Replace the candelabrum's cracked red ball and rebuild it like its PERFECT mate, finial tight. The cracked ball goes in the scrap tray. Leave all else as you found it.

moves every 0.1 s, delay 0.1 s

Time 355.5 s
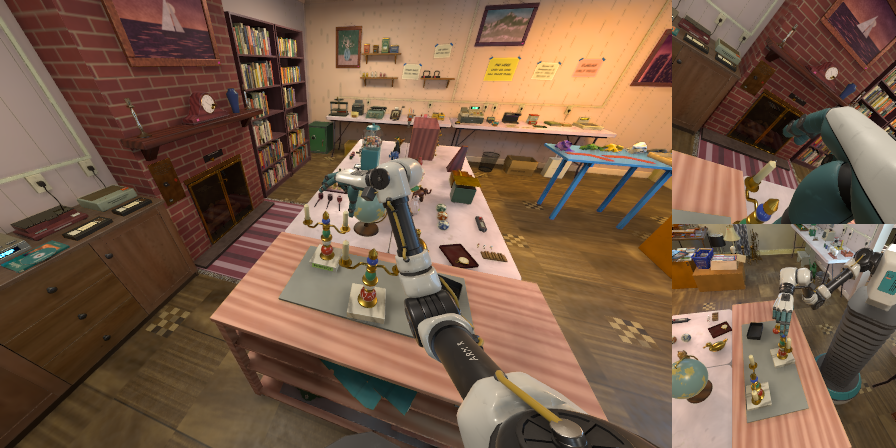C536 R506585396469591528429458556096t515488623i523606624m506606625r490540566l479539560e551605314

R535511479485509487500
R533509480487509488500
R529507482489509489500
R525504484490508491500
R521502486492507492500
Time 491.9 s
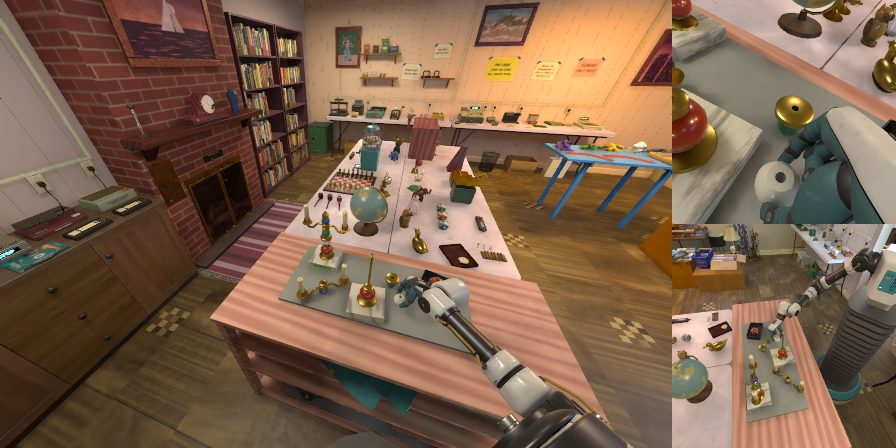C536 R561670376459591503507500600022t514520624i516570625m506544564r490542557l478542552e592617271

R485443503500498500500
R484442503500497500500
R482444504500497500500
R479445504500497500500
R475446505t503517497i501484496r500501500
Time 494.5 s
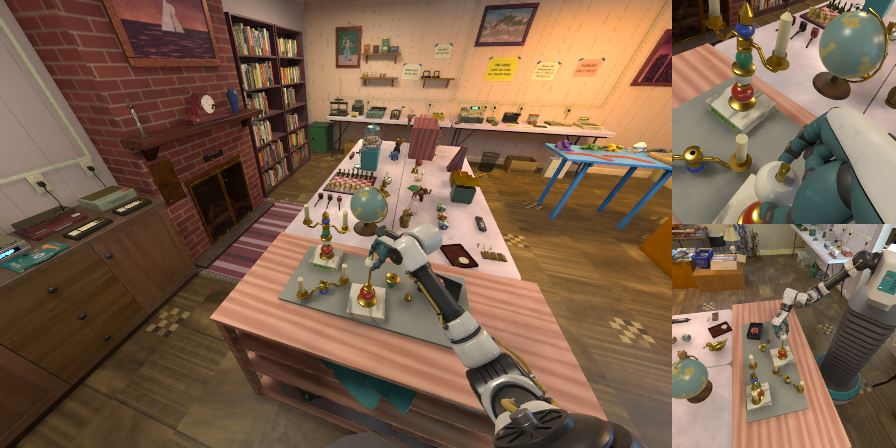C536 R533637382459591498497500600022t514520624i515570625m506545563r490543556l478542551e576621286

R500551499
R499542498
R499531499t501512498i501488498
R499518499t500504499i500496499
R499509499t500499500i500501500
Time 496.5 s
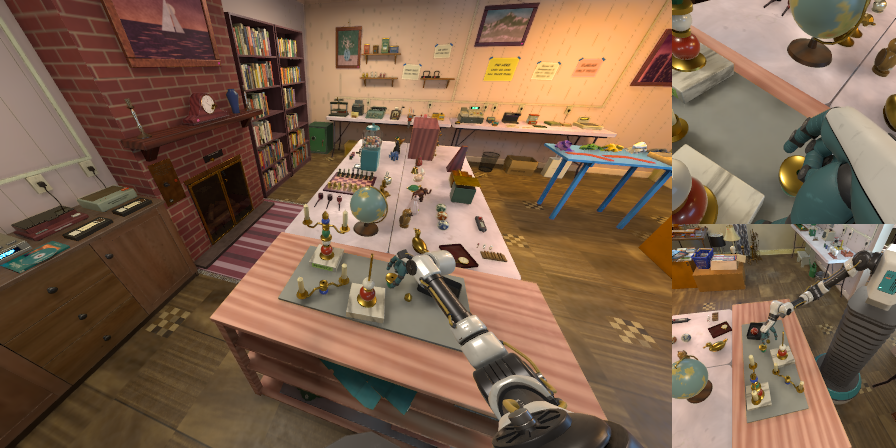C536 R556662394459591501503501600047t515504624i515589625m506543574r490540565l479540559e580618287

R525512524501504499500
R516507515
R507502506
R502499500500501500500
hold
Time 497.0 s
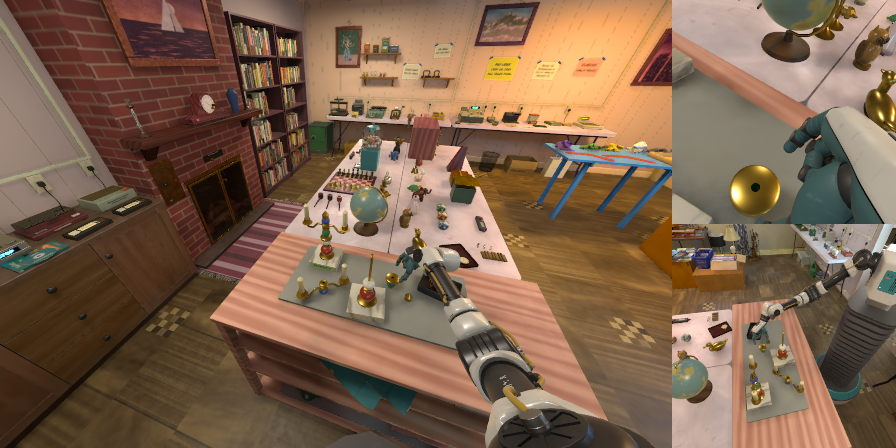C536 R566667403459591503507500600047t515504624i515589625m506543574r490540566l478539560e575614297

R499498498
R498500498
R491513499
R485526499t500507500i500494500
R485524500t500513500i500488500
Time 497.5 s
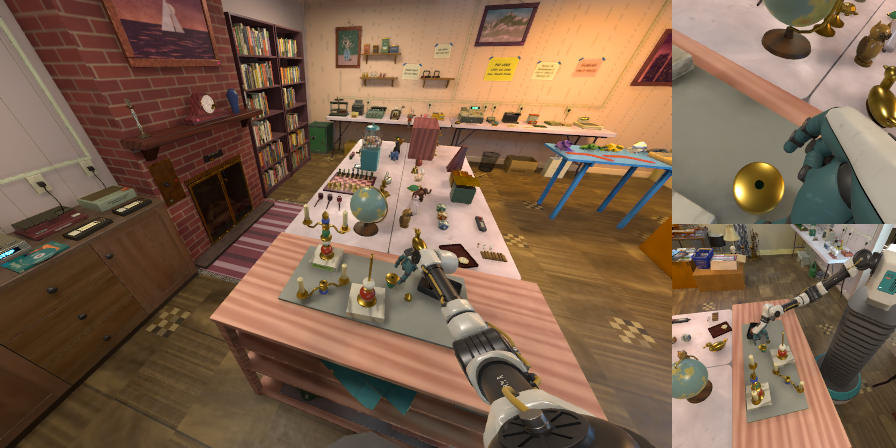C536 R563673403459591503508501600046t515505624i515588625m506543574r490540566l478539560e571615298

R490514500i500488500
R496504499t500511500i500488500
Rt500497500i500488500
Rt500503500i501495499r500500499l501500499
Rt501511499i502490498m500500497r500500497l501500498
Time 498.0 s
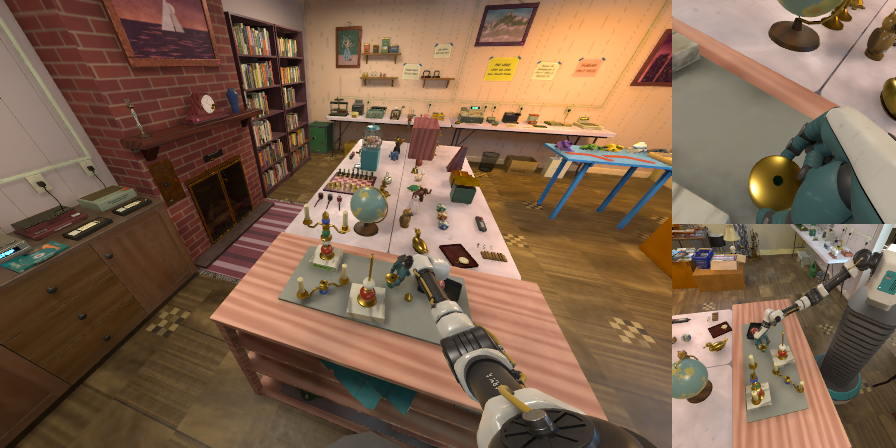C536 R561677403459591503508500600032t515512624i515574626m506543574r490540566l478539560e568616299

R499499499t501521497i502488497l501500497
Rm500500497r500500497
Rt500520497i501483497m500500497r500500497l501500497
Rm500500497r500500497
Rt501518497m500500497r500500497l500500498
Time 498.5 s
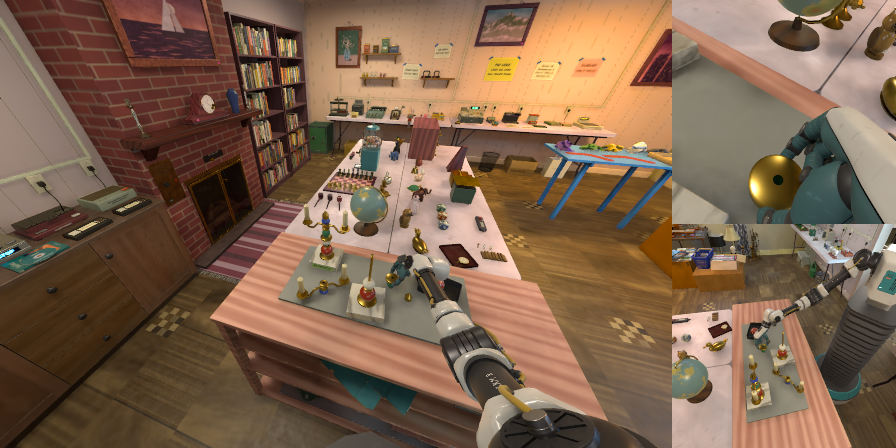C536 R561677403459591503508500600029t515516624i515576625m507543569r490540562l479539556e568615300

Rm500500497r500500497l500500498
hold
R499491498m500500497r500501497l500501498
R498477498
R496460497
R493446493501498500500m500501498r499501499l500501499
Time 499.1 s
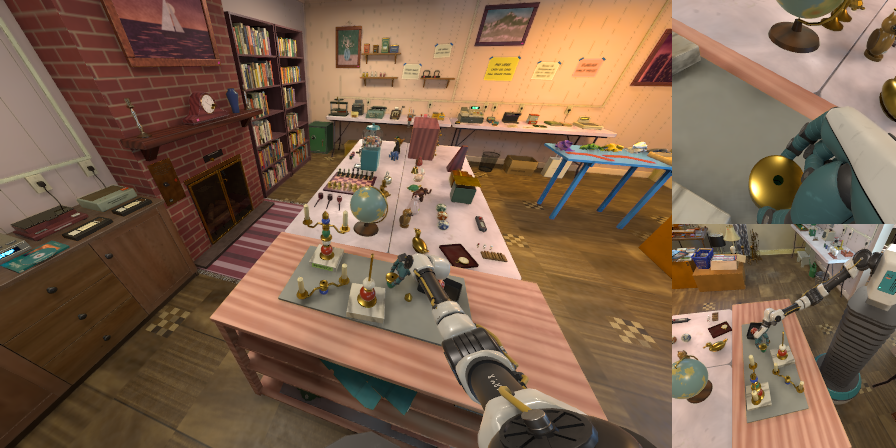C536 R561672403459591503508500600029t515516624i514576625m507543564r490541557l479540552e571616297

R489439490500497500500
R486438488500497500500
R483440487500497500500m500501500r500502499l500501499
R481442485500497500500
R478443483500497500500
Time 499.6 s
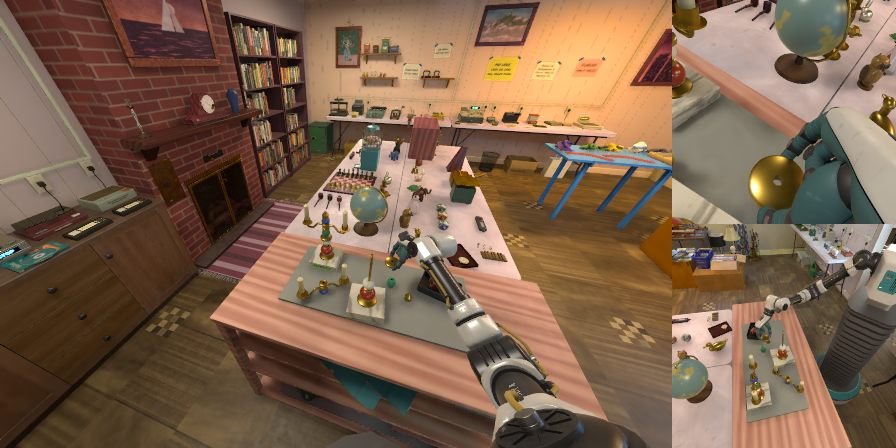C536 R555644398460591502504500600030t515516624i514576625m507545563r490542556l478541551e582613293

R474447480499497501500
R470450477499497501500
R467453475500497500500
R467460475500497500500
R470470477500497500500
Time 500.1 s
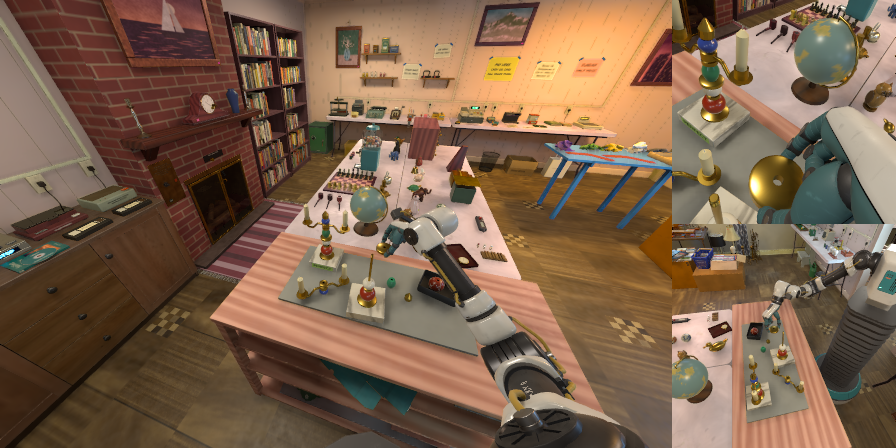C536 R542622389460591500500500600030t515516624i514576625m507545563r490543556l478542551e584611293

R477486483
R486501490
R493508495
R498506498500499501500
hold
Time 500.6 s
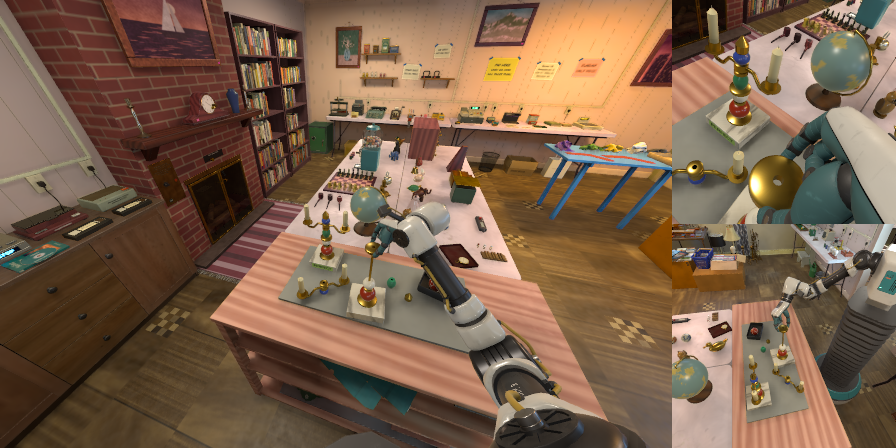C536 R533617382460592499498500600030t515516624i514576625m507545563r490543556l478542551e580614293

hold
hold
R498503498
R498509498
R498514498
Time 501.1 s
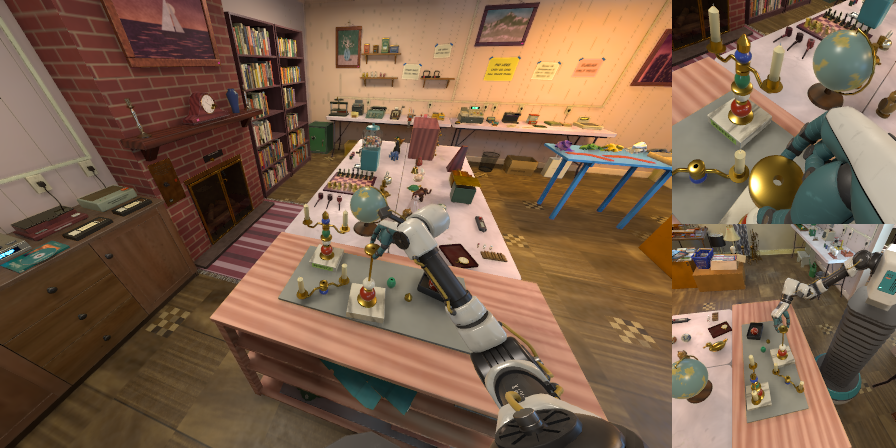C536 R533619382459591499497500600030t515516624i514576625m507545563r490543556l478542551e580615292

R499516499
R499526499
R499538499
R499548499
R499551499
